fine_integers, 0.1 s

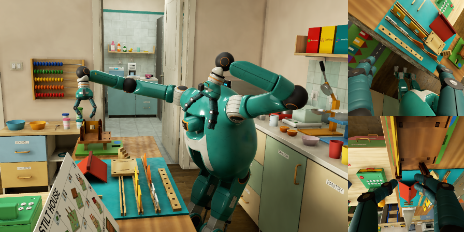R 603 -343 214, 7 34 -94, -94 33 5, 35, tips 0 -27 146, 12 25 147, -12 25 147. L 366 318 317, 30 -23 -92, 16 -94 29, 126, tips 0 75 145, 12 -73 147, -12 -73 147. Base. Camera 1113 1270 578, -54 -81 -21, -84 55 3
60338,-34278,21354,-16511,23384,3507,3476,0,-2665,14592,1152,2518,14659,-1152,2523,14675,36575,31813,31658,28260,3002,4114,12610,0,7504,14504,1151,-7285,14689,-1152,-7326,14675,0,0,0

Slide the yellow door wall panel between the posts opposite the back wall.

59916,-28842,21729,-16507,23371,3550,3471,0,-2685,14588,1151,2545,14653,-1152,2552,14669,36598,31826,31636,28260,3002,4112,12610,0,7494,14509,1151,-7381,14691,-1151,-7422,14676,4,9,0
